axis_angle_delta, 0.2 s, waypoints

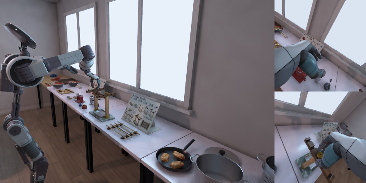R 696 59 1110, 0 -1 -100, 54 -84 1, 34, tips 22 31 153, 33 85 154, 9 85 155. L 616 431 1229, 58 -58 -58, -70 -71 0, 47, tips 21 -24 153, 30 -91 155, 6 -91 154. Base. Camera -161 -1717 1577, 62 74 -26, 77 -63 3

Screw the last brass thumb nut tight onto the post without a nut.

right position: -0.1 -0.3 0.2; rotation: 0.00 0.00 1.00 57.9; gripper: 3.5; thumb: 0.0 0.0 0.0; index: 0.0 0.0 0.0; middle: 0.0 0.1 0.0
left position: 0.0 0.0 0.0; rotation: 0.88 -0.13 0.47 0.6; gripper: 4.6; thumb: 0.0 0.0 0.0; index: 0.1 0.0 0.0; middle: 0.0 0.1 0.0
base: 0.0 0.0 0.0
